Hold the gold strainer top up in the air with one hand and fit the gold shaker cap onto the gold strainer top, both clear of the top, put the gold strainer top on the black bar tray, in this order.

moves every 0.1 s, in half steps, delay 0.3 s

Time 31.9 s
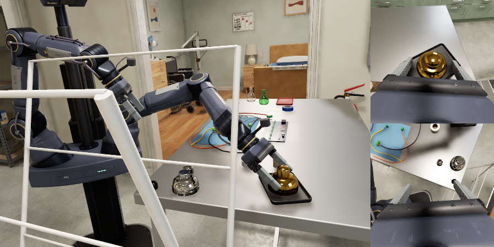C518 R458566482550586503506500400110e358498511 L563605434561566456442500419101e512553536

L455412531e473438535
L462428526e476452528
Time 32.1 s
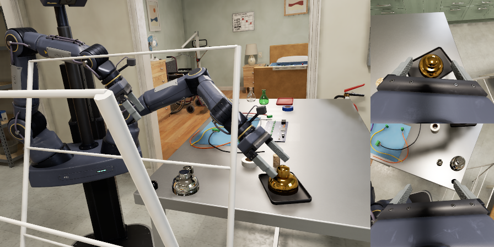C518 R458566482550586503506500400110e358498511 L561598436561566456442500419103e510546539

L474450519e482468519
L484470512
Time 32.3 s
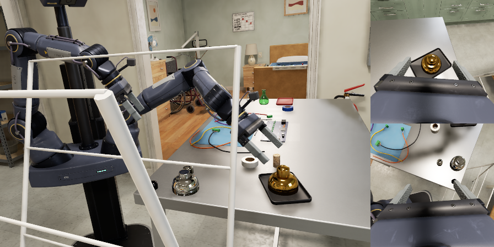C518 R458566482550586503506500400110e358498511 L555586440561566456442500419110e507539543

hold
hold
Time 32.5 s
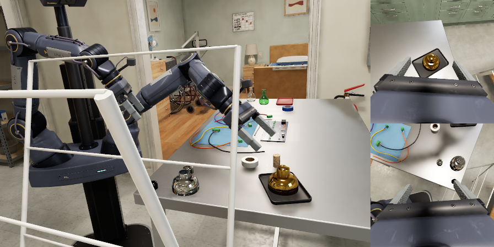C518 R458566482550586503506500400110e358498511 L552580443561566456442500419110e505535546

hold
hold
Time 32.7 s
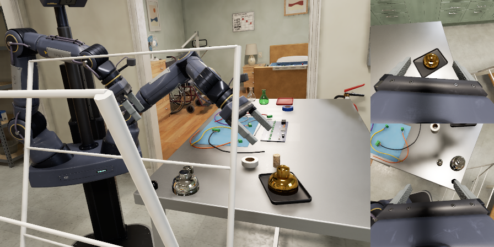C518 R458566482550586503506500400110e358498511 L551579443561566456442500419110e504534546

hold
hold
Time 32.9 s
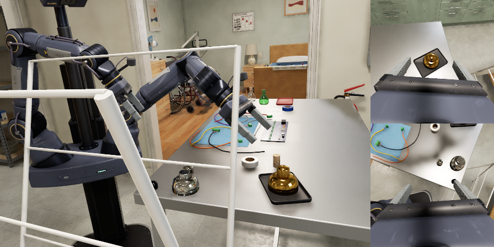C518 R458566482550586503506500400110e358498511 L552579443561566456442500419110e504534546

hold
hold
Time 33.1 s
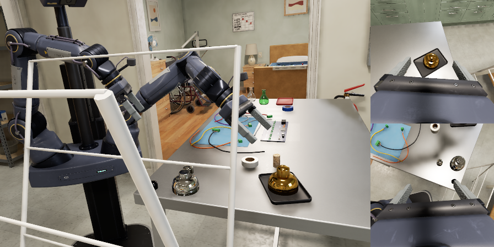C518 R458566482550586503506500400110e358498511 L552579443561566456442500419110e504534546

hold
hold
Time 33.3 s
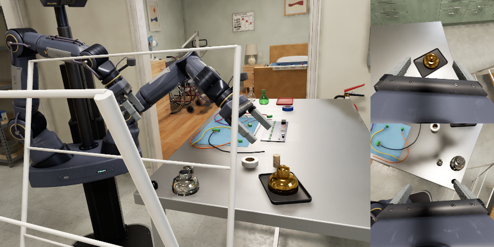C518 R458566482550586503506500400110e358498511 L552579443561566456442500419110e504534546

hold
hold
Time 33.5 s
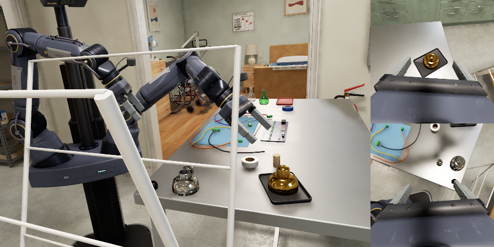C518 R458566482550586503506500400110e358498511 L552579443561566456442500419110e504534546

done
